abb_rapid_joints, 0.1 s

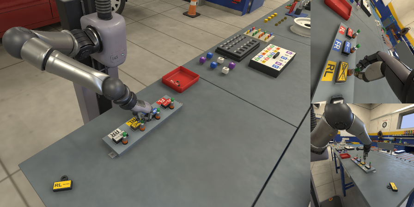R joints 149 56 21 116 135 33 143, 452 -158 926, 0 0 -100, 53 85 0, 9, tips 12 27 105, 20 49 105, 6 48 106, -9 34 55. Torso joints 715. Base. Camera 852 -548 1524, -49 55 -68, 72 69 4
MoveAbsJ [148.5,56.3,21.4,115.9,134.6,33.1,142.5], vmax, fine, tool0;
g_MoveTo 8.6;
Set_thumb [12.3,26.9,104.5];
Set_index [20.3,48.6,105.1];
Set_middle [5.9,47.6,106.0];
Set_ring [-8.5,33.9,55.3];
Set_torso [715.0];
Set_base [0.0,0.0,0.0];

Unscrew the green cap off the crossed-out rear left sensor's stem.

MoveAbsJ [146.0,57.6,24.4,114.3,136.0,36.3,137.5], vmax, fine, tool0;
g_MoveTo 7.4;
Set_thumb [12.3,26.2,104.3];
Set_index [20.3,44.6,105.1];
Set_middle [4.9,48.5,104.7];
Set_ring [-8.5,33.9,54.8];
Set_base [-0.1,-0.1,0.0];
